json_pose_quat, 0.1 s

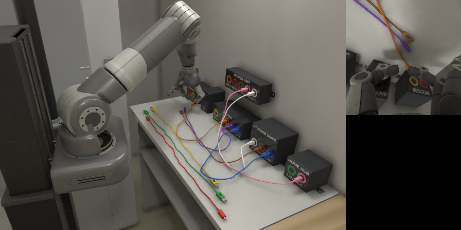R 536 515 55, 14 15 -98, -56 83 4, 19, tips 0 -22 158, 30 123 158, 0 20 160, -30 122 159. Camera 123 -699 648, 22 85 -47, 97 -25 0
{"arm": {"position": [0.536, 0.515, 0.055], "rotation": [0.090, -0.291, 0.951, 0.049], "gripper": 0.019, "thumb": [0.000, -0.022, 0.158], "index": [0.030, 0.123, 0.158], "middle": [0.000, 0.020, 0.160], "ring": [-0.030, 0.122, 0.159]}}

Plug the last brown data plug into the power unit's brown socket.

{"arm": {"position": [0.537, 0.515, 0.045], "index": [0.030, 0.125, 0.158], "ring": [-0.030, 0.126, 0.156]}}
